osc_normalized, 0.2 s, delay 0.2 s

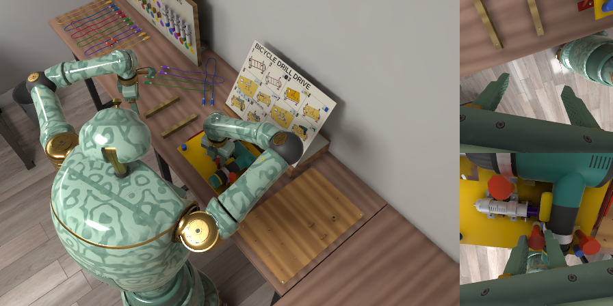R 394 -69 144, 0 0 -100, 0 -100 0, 25. L 407 302 226, 0 -1 -100, -78 -62 0, 81. Base. Camera -256 -516 1349, 48 29 -83, 52 -85 0

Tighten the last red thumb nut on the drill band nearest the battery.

[-0.004, 0.003, 0.006, 0.003, -0.012, -0.359, 0.70, 0.000, 0.000, 0.000, 0.000, 0.000, 0.000, -0.47, 0.000, 0.000, 0.000]
